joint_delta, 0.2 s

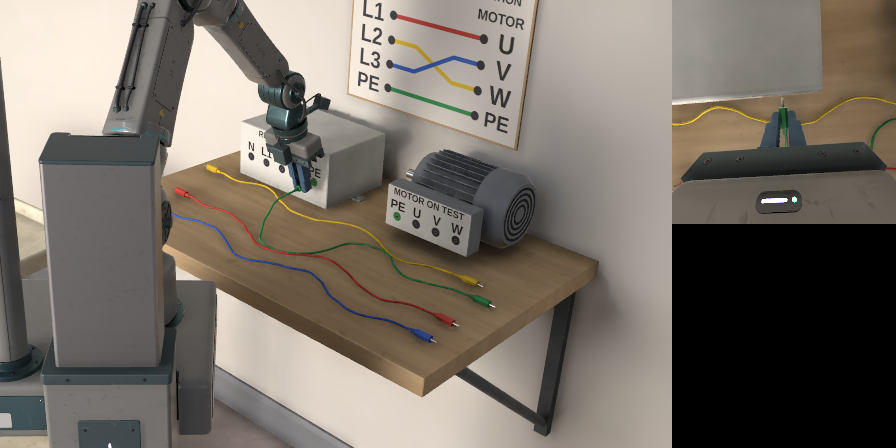R joints 12 35 -23 106 18 25 2, 539 -290 57, 21 -22 -95, -72 -69 0, 11. Torso joints 509. Base. Camera -1280 -162 863, 89 -10 -44, -8 -100 5

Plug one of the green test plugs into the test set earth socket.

R504506501488501506499489
